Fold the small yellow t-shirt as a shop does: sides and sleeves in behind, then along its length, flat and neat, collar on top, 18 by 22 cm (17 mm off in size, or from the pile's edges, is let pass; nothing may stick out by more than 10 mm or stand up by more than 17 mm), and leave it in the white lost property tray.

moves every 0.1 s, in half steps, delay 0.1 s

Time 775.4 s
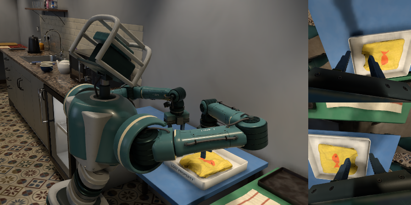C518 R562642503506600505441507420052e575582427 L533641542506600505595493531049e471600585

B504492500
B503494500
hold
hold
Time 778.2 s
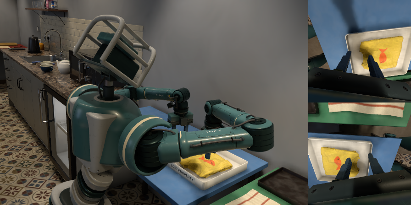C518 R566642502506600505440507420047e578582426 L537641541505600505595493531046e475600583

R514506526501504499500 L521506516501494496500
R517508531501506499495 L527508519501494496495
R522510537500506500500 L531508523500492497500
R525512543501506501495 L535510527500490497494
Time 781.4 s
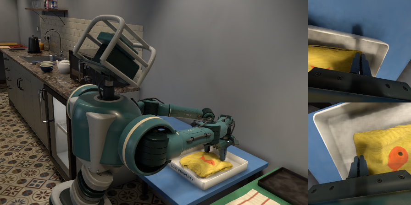C518 R595675552508599507421511439004e556608483 L580674573514598511578483560005e498611556

L500500500500498500497
hold
L500500500500500500505
hold
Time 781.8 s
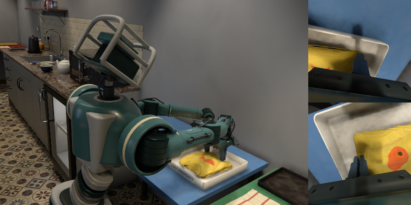C518 R595675552508599507421511439004e556607483 L580674573514598511578483561000e498611557

hold
R500504500 L501504501
R501508501 L501508501
R501512501 L501512501
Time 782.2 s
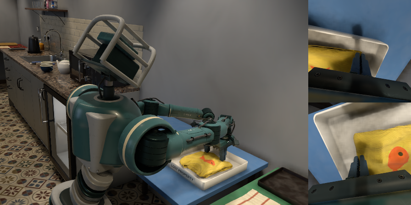C518 R595676552508599507421511439004e556608483 L580674573514598511578483560003e498611556

R501514501 L501514501
R501514501 L501514501
hold
R501514501
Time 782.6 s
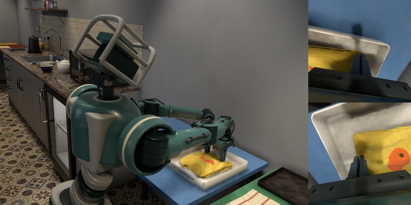C518 R595677552508599507421511439004e554609484 L580675573514598511578482560003e499612555

L501514501
hold
hold
R501508501 L501510501
R501502501 L499504501
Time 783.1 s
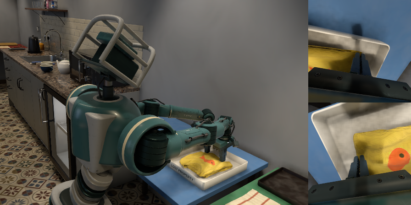C518 R595677552508599507422511439004e554609485 L580675573514598511578482560003e500612554

R501494501 L499494501
R500484500 L499484501
R500476500500500500500 L500478500
R501474499 L501476499
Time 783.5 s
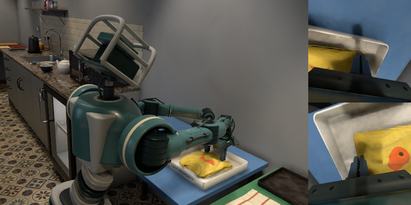C518 R595675552508599506422510439004e555608484 L580673573514599511578483560003e499611556

R507476490499500501500 L507478490501500499500
R514480480 L514480480
R517492472499500501500 L520492472503500497500
R519506471 L523504472503500497500
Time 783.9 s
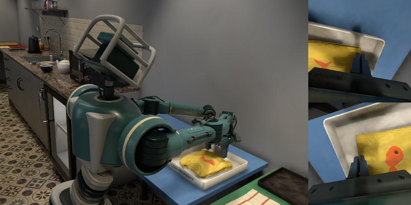C518 R596670551508600506421510439004e558605481 L581669572514598511578482560003e499609556

R513518479499500501500 L514518480503500497500
R506522492 L506520492
R501524499 L500524500
R499522501 L500524500
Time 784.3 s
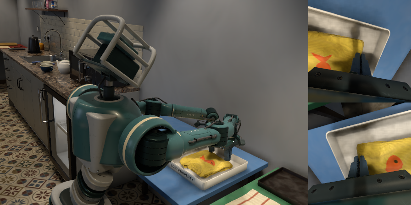C518 R599673546507600505421509439004e561606477 L584671567516598513577479560003e501610552

R500520500 L501522499
R500516500 L500514500
L500508500
hold
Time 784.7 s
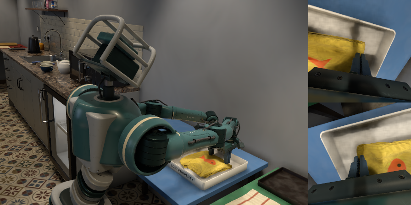C518 R599676546507600505421509439004e560608478 L584674567516598513577479560003e502611549

hold
hold
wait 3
R501510501 L501508501
L501510501
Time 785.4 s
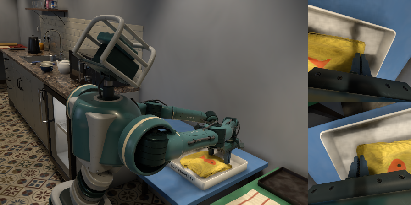C518 R599676546507600505421509439004e560608478 L584675567516598513577479560003e502611549

R500512500 L501512501
hold
R503512500
R503514500 L501514501
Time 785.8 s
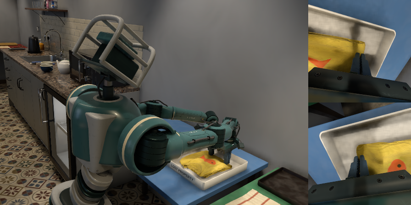C518 R599677546507600505421509439004e560608479 L585675567516598513577479560003e503611548

hold
hold
hold
R500510500 L501508501
R501504499 L501502501
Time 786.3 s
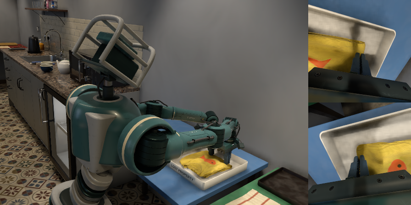C518 R599677546507600505421509439004e559609479 L585675567516598513577479560003e503611547

R501496499 L501496501
R500488500 L499488501499500499500
R500480500 L500478500
R501472499 L500472500
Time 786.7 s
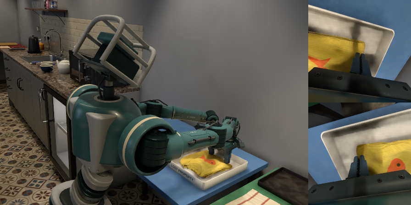C518 R599675546507600505421509439004e561608478 L585673567516598513577479560003e502611550

R507474490 L507474490501500499500
R510480482500500503500 L512480483503500494500
R516494473 L519494476504500493500
R516506473 L520506475504500493500
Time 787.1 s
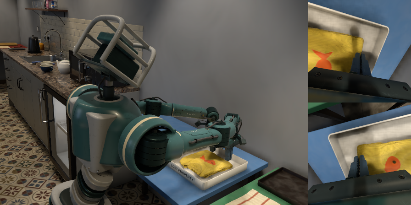C518 R600670544507600505421508439004e563605475 L586668566518597513577478560003e501609552

R512518480 L516518479504500496500
R506524492 L507524490503500497500
R501524499 L501524499
R500522500 L500522500
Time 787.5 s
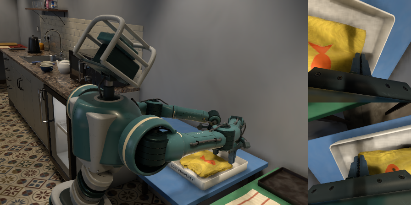C518 R603673540506600505421508439004e566606471 L589671562521596516576473559003e502610549

R500518500 L500518500
R500514500 L500514500
hold
hold
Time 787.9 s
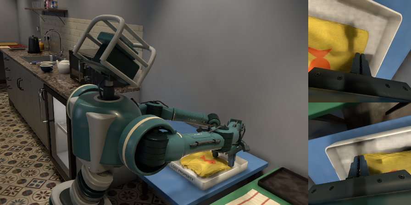C518 R603677540506600505421508439004e565608472 L589675562522596516576473559003e503612548

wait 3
R500506500 L500506503
R501510501 L501510501
R501510501
R501510499 L500510503500500500500
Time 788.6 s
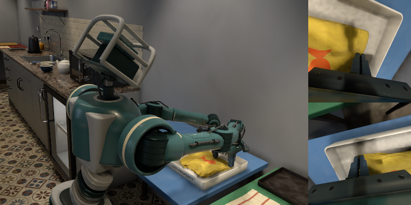C518 R603677540506600505421508439004e565609472 L589675562522596516576473559003e503612547

R500512500 L500512503
R500514500
L500514503
hold
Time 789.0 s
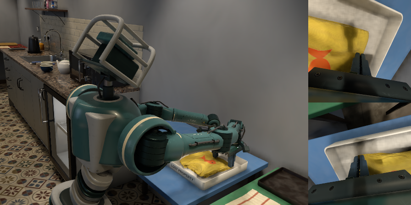C518 R603677540506600505421508439004e565609473 L589675562522596517576472559003e503612547

hold
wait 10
R501510499499502499500 L500510503
R501504499 L500504503
R501496499 L500496503
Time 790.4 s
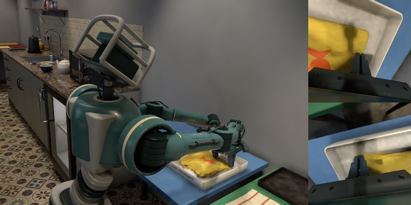C518 R603677540507600505421508439004e565609472 L589675562522596517576472559003e503612546

R500484500 L499486501
R500474500 L499476501
R500466500500500500505 L499468501500500500506
R497466500 L497466497499500504500
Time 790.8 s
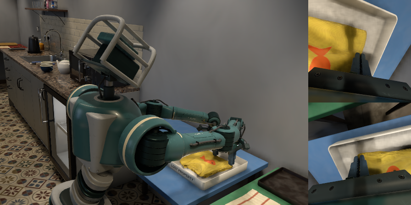C518 R603673540507600505421508440004e566607471 L589671562522596516576473559003e502611549

R494466497500500500512 L490466496496500507512
R486466494499500501500 L479466493493500510500
R479470490497500503507 L466468494491498511507
R470474490 L459474492490500513500
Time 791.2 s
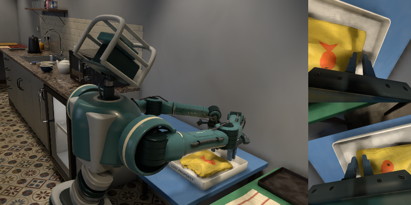C518 R601666540506600504421507439020e568604469 L586664561517598513577479560021e502607551

R470478487497500503506 L456478492490500513506
R470486487497500503500 L462486490490500513500
R473492490496500504505 L468492490491500511505
R476496490 L475498491493500510500
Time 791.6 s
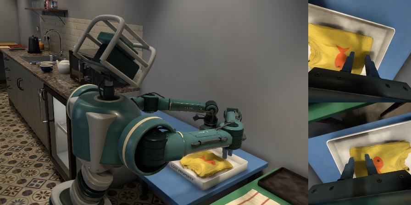C518 R595662537505600502421505439033e571601464 L578660559508599506579490561034e498605559

R480498491499500504500e506492492 L479498493494500508500
R485500493499500504500 L483500494494500506500
R490500496 L489500494496500504500
hold
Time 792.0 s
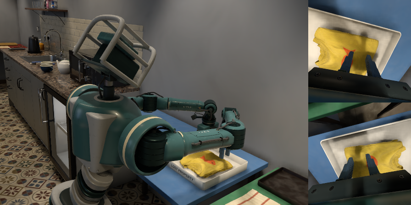C518 R591662536502600501421502439034e572600462 L574660558503600502579496561035e497606561

R497500497 L499500499
hold
R500500500
hold
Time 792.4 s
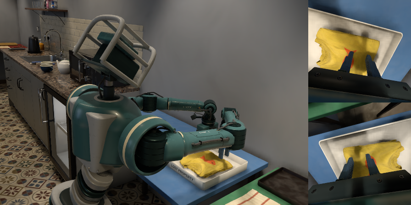C518 R590662535502600501421502439034e572600462 L573660558503600502579497561035e496606561

L497498500
R499502501499500501497 L494494500500500500503
R497504503 L489488500500502500500
R497508506500500500495 L482482498500506500503
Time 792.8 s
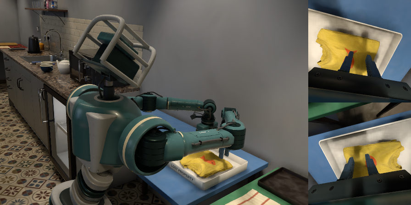C518 R590662535501600500421501439031e572600462 L572659558503600502579497561038e496606562

R497510506500500500500 L472476497501506499500
R496510507499500501494 L466472494501508499500
R496510507 L462470492501508499500
R496512507499498501497 L461470491501510499504
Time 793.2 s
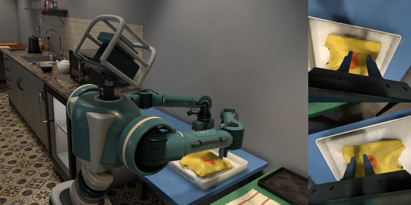C518 R590664537501600500421500439020e571601464 L566654557504600503582495557038e491604569

R499514504 L456472487503512500500
R497514503500500500497 L451472484501512501500
R499514501500500500500 L448474481500514500500
R500516503 L445476478500514500504
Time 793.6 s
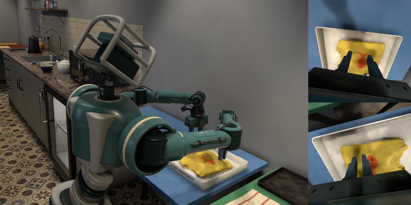C518 R589667537500600499421500439014e570602465 L557648554505600504586494550042e484603576

R500516503 L447478477500514500500
R500516503 L448480475501514501500
R500516500 L451484475501514501500
R500518500500500500497 L454488475500512500503
